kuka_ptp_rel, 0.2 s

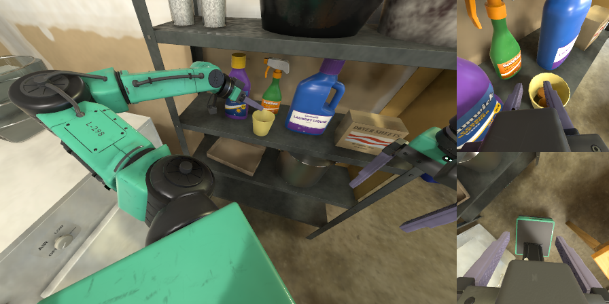R joints 120 11 -97 74 -62 97 -117, 388 47 443, 0 0 -100, 0 -100 0, 80. L joints 66 129 -66 126 119 -31 -8, 416 472 404, 81 -11 -58, -4 -99 13, 36. Torso joints 668. Camera 89 72 709, 31 59 -75, 89 -46 0

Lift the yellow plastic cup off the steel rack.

L: PTP_REL {A1 -4.50, A2 -1.47, A3 2.48, A4 -0.36, A5 -3.37, A6 -0.38, A7 5.16}
